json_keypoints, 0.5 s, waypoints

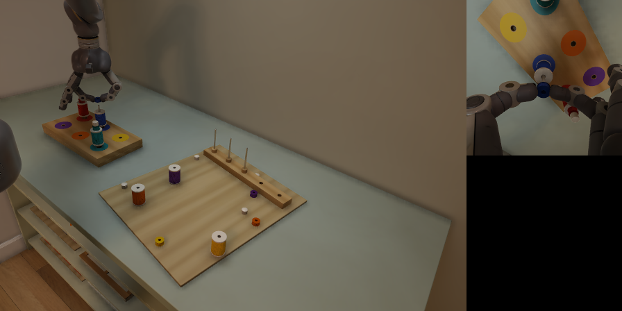R 636 335 134, 0 0 -100, -67 75 -1, 15, tips 0 -21 157, 30 101 174, 0 17 159, -30 94 176. Base. Camera -55 -521 606, 76 37 -53, 49 -87 8
{"arm": {"points": [635.2, 335.3, 254.2, 647.2, 321.7, 134.3, 624.0, 347.7, 134.1], "thumb": [0.0, -21.2, 157.1], "index": [30.3, 100.7, 174.3], "middle": [0.0, 16.9, 159.5], "ring": [-30.3, 94.3, 176.2]}, "base": [0.0, 0.0, 0.000]}

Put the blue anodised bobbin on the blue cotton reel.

{"arm": {"points": [634.7, 334.2, 252.0, 641.9, 326.2, 132.1, 628.5, 341.3, 132.0], "thumb": [0.0, -16.2, 155.0], "index": [30.3, 100.6, 174.4], "middle": [0.0, 7.9, 155.3], "ring": [-30.3, 94.1, 176.2]}, "base": [-0.1, 0.0, 0.000]}
